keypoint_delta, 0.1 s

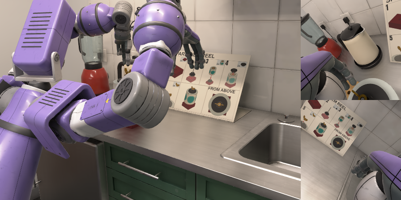R 88 175 889, 0 100 0, 64 0 77, 96, tips 15 -12 123, 21 106 124, 4 106 125, -13 107 122. L -104 212 1266, 0 100 -1, 17 -1 -99, 35, tips 16 -22 124, 24 -71 125, 6 -71 125, -10 -40 66. Base. Camera 482, -1 29 96, 100 4 0

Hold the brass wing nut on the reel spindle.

R500500500499499500499499500 L500498499507500499493500505t500500500i500500500m500500500r500500500 B500500500
